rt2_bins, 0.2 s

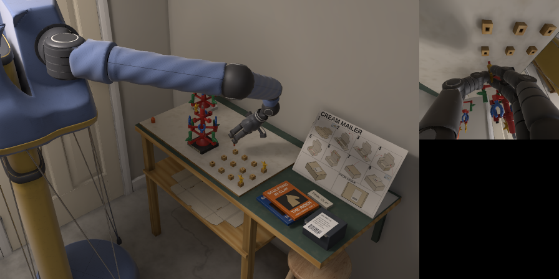R 766 -239 105, -27 53 -80, -96 -23 18, 0, tips 0 -10 176, 15 11 178, -15 11 178. Base. Camera -224 -1682 1300, 42 71 -57, 86 -51 -1

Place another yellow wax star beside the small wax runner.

0 123 141 163 128 128 128 255 128 128 128 128 128 128 128 128 128 128 128 128
